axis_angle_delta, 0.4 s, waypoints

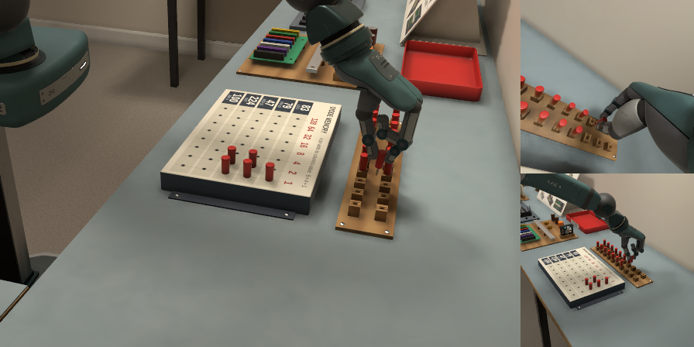R 701 -213 70, 0 0 -100, 94 -33 0, 0, tips 15 37 124, 18 56 126, 7 44 69. Camera 631 -936 447, -11 86 -51, 99 15 4

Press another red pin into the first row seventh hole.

position: -8.8 -0.6 1.2; rotation: -0.04 -0.08 -1.00 3.2; thumb: 0.2 1.0 -0.3; index: 0.0 -1.0 -0.4; middle: 0.0 0.0 -0.5
